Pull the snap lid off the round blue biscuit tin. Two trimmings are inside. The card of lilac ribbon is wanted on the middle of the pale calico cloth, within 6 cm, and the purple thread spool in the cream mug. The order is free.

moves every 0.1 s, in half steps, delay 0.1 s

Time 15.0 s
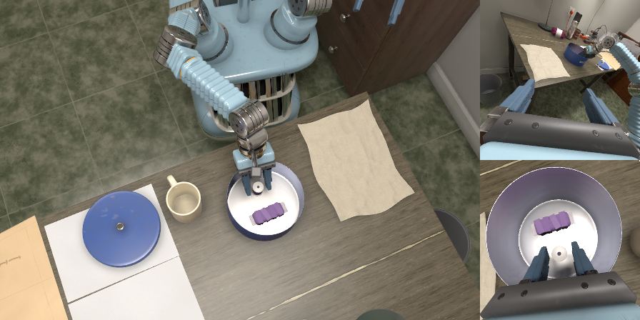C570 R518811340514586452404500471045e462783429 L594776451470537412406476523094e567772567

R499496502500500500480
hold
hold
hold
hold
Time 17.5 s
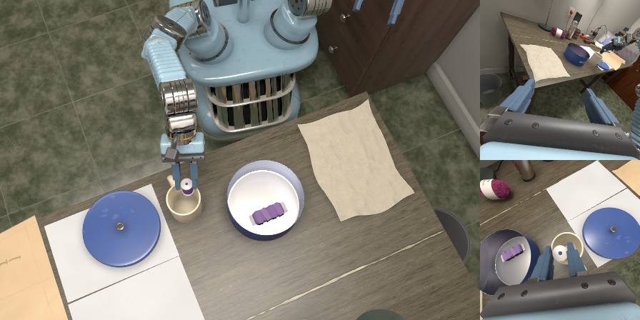C570 R472781332504579439400501495028e454779433 L593776451470537412406476523094e567772567

R493518492
hold
R501498503500500500500
R501496503
hold
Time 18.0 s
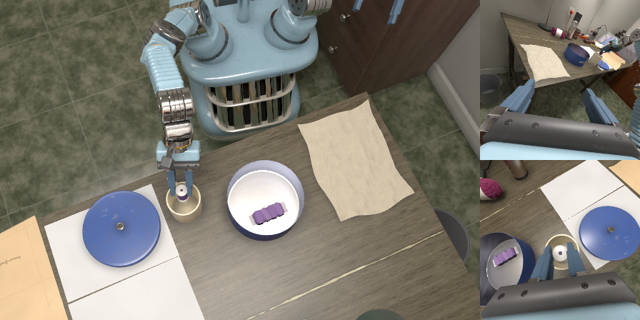C570 R470785330502580440400500497028e454781431 L593776451470537412406476523094e567772567

hold
R502514501506500501500
R504532502513500500500
R504548500515500501500
R503548499513500500500
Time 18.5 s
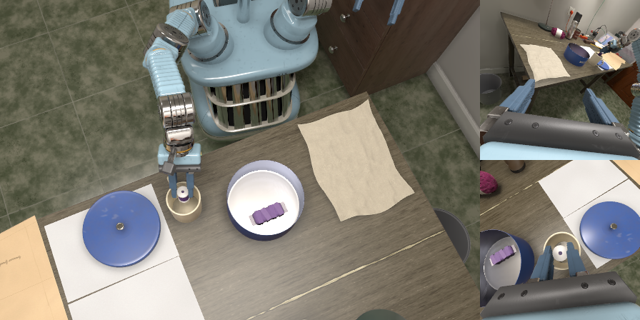C570 R471789330502583444400500497028e456782429 L593776451470537412406476523094e567772567

R499542497511500501500
R501536494509498500500
R500530491506500501500
R500528491504500500500
R500526491504500500500
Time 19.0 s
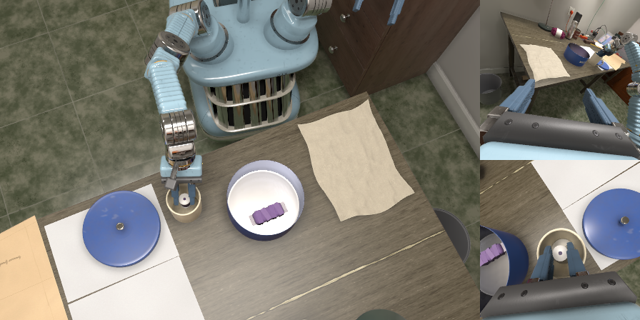C570 R471800328501587451400500497028e456786426 L593776451470537412406476523094e567772567

R501524494
R500514496503500499500
R500502500
hold
hold
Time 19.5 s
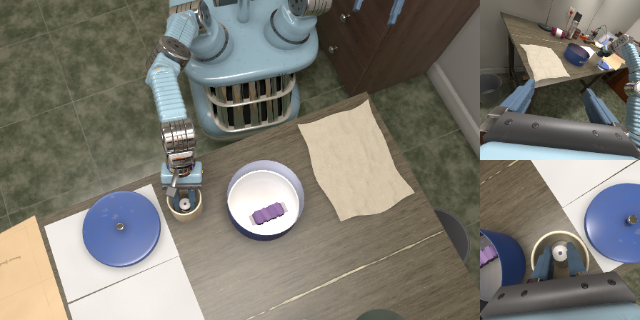C570 R471804327502588453400500497028e457789424 L593776451470537412406476523094e567772567

hold
R499496502500500500510
R499496502500500500504
hold
hold
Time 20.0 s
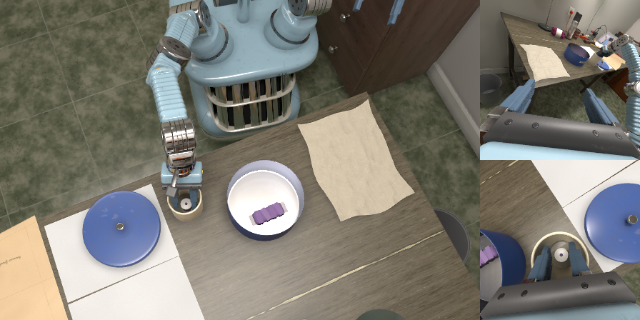C570 R471804327502589454400500497032e457789424 L593776451470537412406476523094e567772567

hold
hold
hold
hold
R499482506497500501500
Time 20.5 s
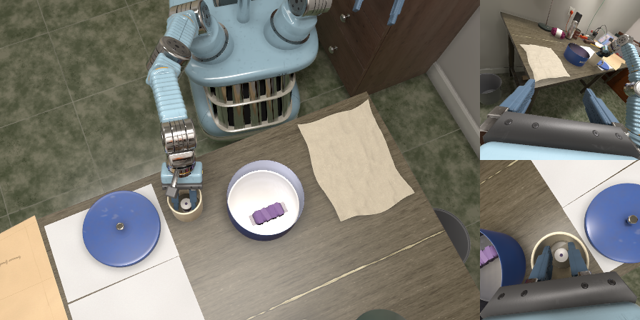C570 R471804327502589454400500497032e457789424 L593776451470537412406476523094e567772567

R500466513496500500500
R500452518494500499500
R500448518491500500500
R503442517488498501500
R509438513485496499500
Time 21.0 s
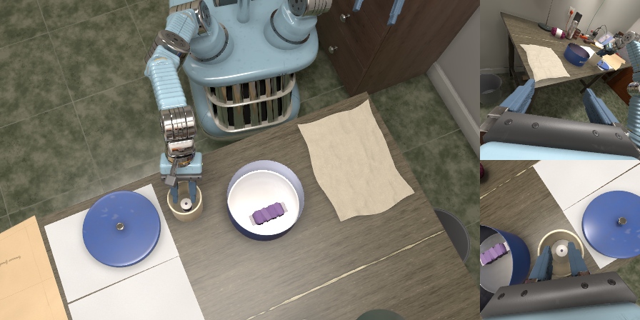C570 R471795330501586449400500497032e457786426 L593776451470537412406476523094e567772567

R533456506484484496500
R560482497486472497500
R577500494487466498500
R582504493487464500536
R581504494486462497500
